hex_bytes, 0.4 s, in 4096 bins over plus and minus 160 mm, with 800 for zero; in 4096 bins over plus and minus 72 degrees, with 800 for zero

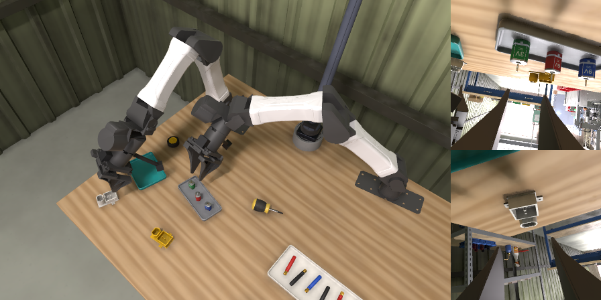R -338 885 561, -65 70 -31, 43 0 -90, 52. L -88 881 587, -57 59 -58, 71 -1 -71, 34. Camera 955, -1 79 61, 100 1 0

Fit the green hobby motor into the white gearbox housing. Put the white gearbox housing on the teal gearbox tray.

81887783D7FD7EA7CB4E88897557F78167F08138AD
